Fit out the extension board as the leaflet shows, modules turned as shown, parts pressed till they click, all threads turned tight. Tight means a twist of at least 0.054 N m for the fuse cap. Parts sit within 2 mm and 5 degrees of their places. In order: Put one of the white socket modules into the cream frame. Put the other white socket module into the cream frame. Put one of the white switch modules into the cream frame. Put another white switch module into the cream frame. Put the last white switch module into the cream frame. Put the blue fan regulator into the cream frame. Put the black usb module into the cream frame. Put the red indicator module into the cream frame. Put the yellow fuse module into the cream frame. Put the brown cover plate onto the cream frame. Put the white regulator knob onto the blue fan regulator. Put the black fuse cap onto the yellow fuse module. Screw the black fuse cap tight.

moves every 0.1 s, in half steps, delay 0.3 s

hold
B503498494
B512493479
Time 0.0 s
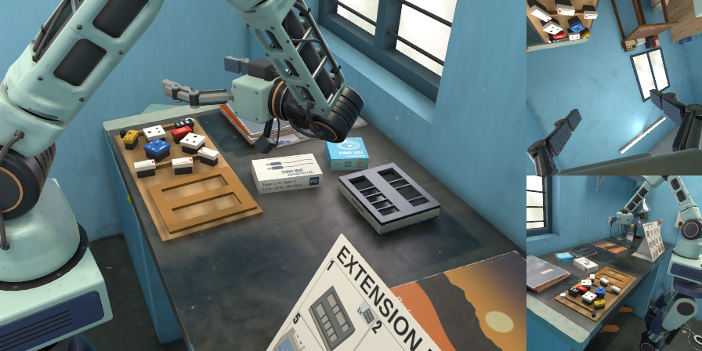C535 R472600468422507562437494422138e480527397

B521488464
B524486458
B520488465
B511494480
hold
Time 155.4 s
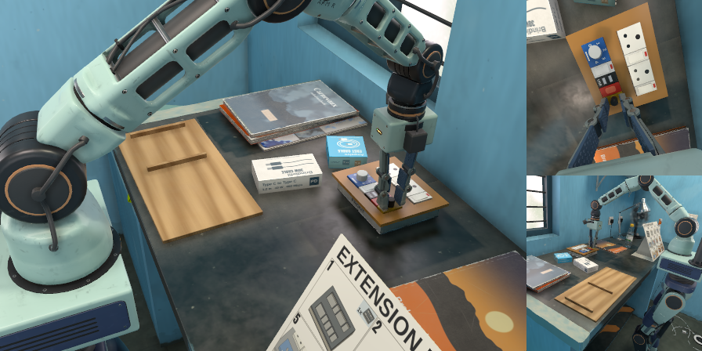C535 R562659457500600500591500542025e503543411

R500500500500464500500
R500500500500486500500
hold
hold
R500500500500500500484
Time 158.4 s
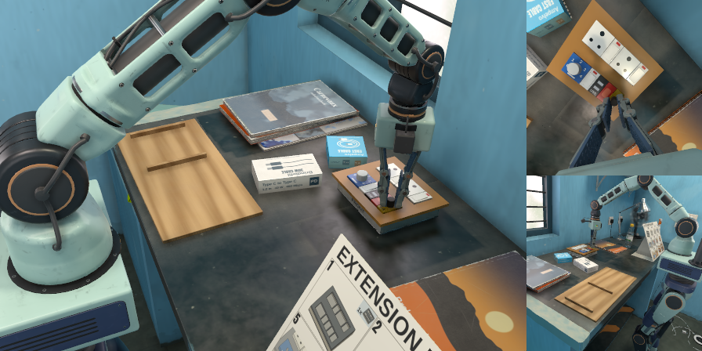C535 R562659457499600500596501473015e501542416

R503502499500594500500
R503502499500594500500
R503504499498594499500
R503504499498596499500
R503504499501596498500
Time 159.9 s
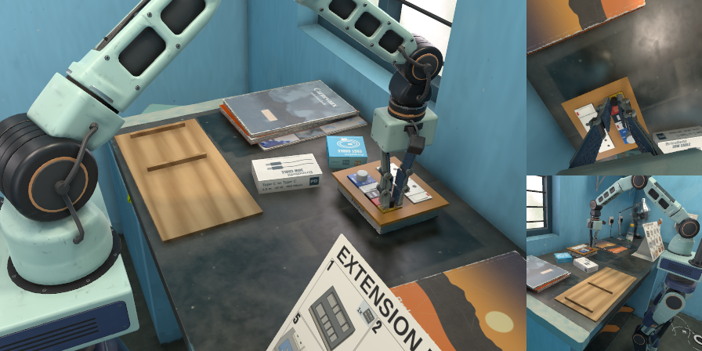C535 R562659457499600500402499481015e490544436

hold
R503504499498504499500
hold
hold
R500500500500500500500
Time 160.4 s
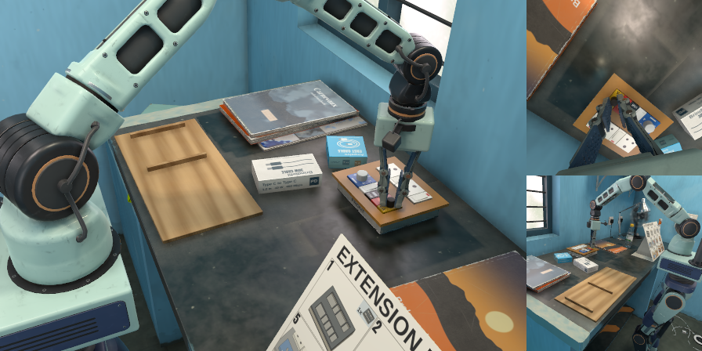C535 R562659457499600500402499521015e488546440

hold
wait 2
R502500501500500500510
hold
hold
R498502499
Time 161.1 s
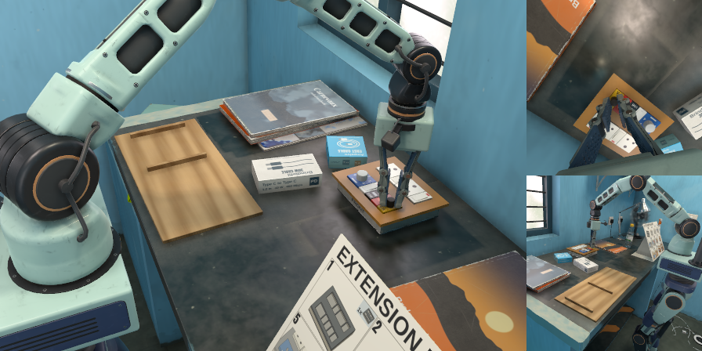C535 R562659457500600500403500522015e488546440

R498502499500496500500
R501502498500486500500
R501502498500472500500
R501500498500442500500
R500500500500414500500
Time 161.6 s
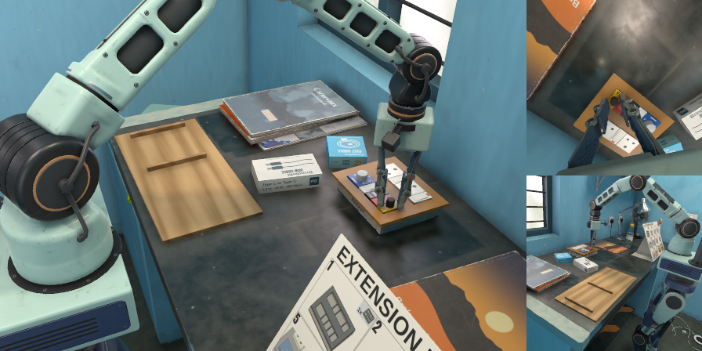C535 R562659457500600500402500521025e488546440

R500500500501402498500
R500500500500398500500
R500498500500398500500
R502498501500396500500
R500498500500394500500
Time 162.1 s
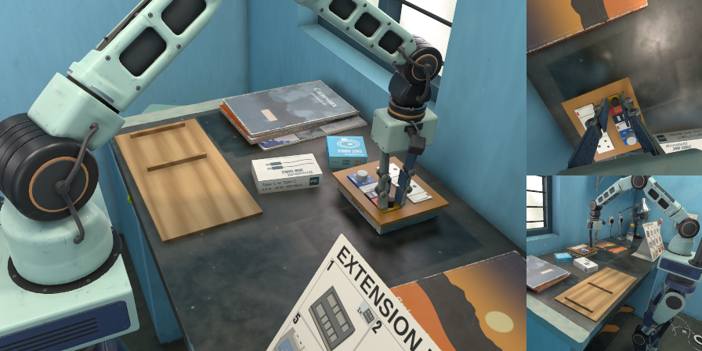C535 R562660457500600500408500462025e490544436

R498500499500396500500
R498500499500396500500
R500500500500396500500
R502500501500396500500
R500500500500396500500
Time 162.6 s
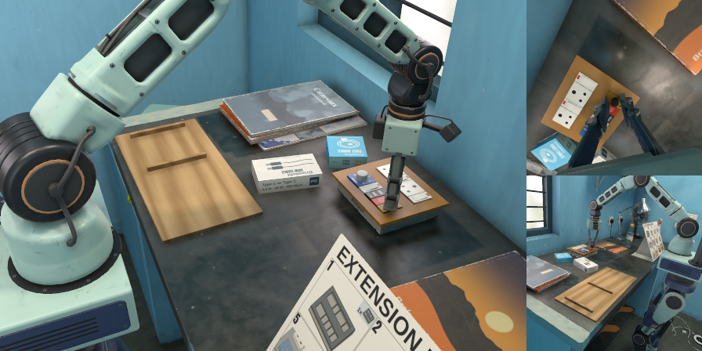C535 R562659457500600500480500402025e494542428

R500500500500396500500
R500498500500394500500
R500500500500396500500
R498500499500396500500
R498502499500396500500
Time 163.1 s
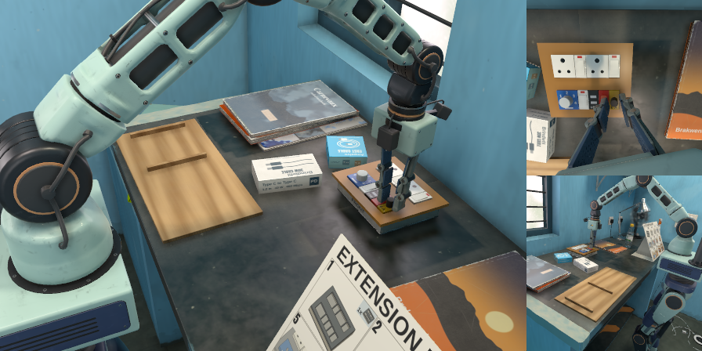C535 R563659457500600500577500436025e499542419

R500502500500396500500
R500500500500396500500
R500500500500396500500
R500500500500400500500
R500500500500406500500
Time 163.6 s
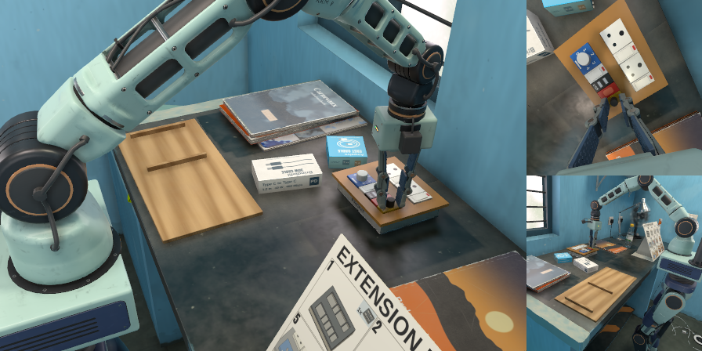C535 R562659457500600500596500529025e503543411

R500500500500432500500
R500500500501458498500
hold
R500500500500496500500
hold
